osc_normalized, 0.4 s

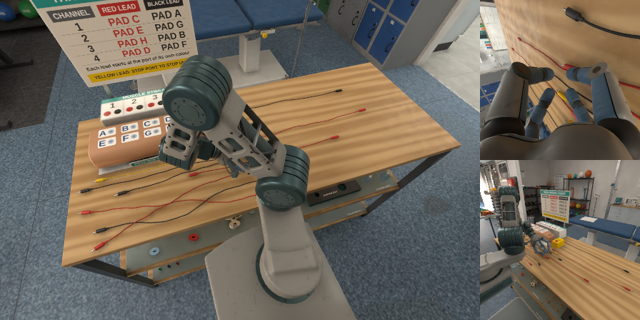R 442 -46 872, 9 -79 -60, 65 51 -56, 35, tips 0 -27 157, 27 0 158, 0 27 157, -27 0 158. Base. Head -18 56. Camera 8 141 1526, 53 -17 -83, -31 -95 0

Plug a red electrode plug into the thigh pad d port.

[0.054, 0.084, 0.010, 0.000, 0.000, 0.000, 0.56, 0.000, 0.000, 0.000, 0.000, 0.000, 0.000, 0.000, 0.000, 0.000, 0.000, 0.000, 0.000, 0.000, 0.000, 0.000, 0.000, 0.000]
